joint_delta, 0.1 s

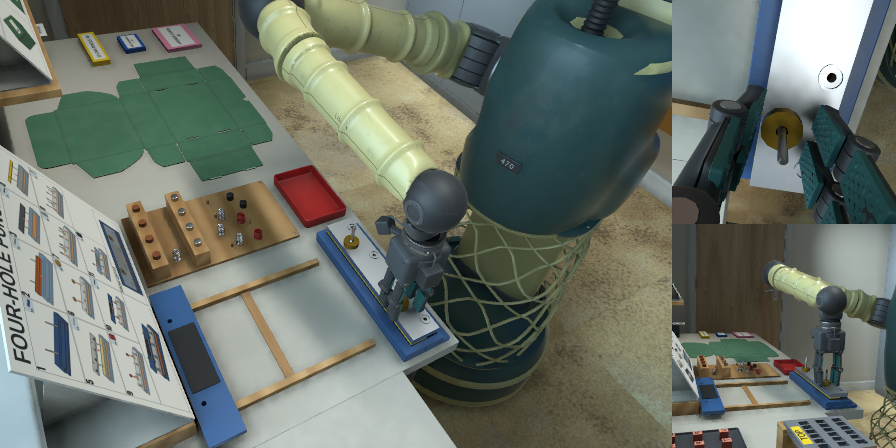R joints 109 23 77 109 -74 -81 -168, 631 66 71, -2 -1 -100, -94 34 2, 38. Torso joints 441. Base. Camera 1132 301 756, -55 -45 -70, -70 71 11

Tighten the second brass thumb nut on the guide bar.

R504500495500503505536478 B500500500
